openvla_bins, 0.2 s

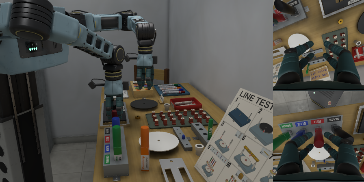R -78 84 903, 2 96 29, 1 -29 96, 28, tips 19 -23 131, 19 22 131, -19 22 131, -19 -22 131. L 39 -25 1025, 3 96 29, 23 -28 93, 25, tips 19 21 131, 19 -20 131, -19 -20 131, -19 21 131. Base. Camera 487, -2 -96 -29

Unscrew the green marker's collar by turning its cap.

129 110 112 127 133 129 65 128 128 128 128 128 128 128 128 128 128 128 128 128 128 128 128 128 128 58 128 128 128 128 128 128 128 128 128 128 128 128 128 128 128
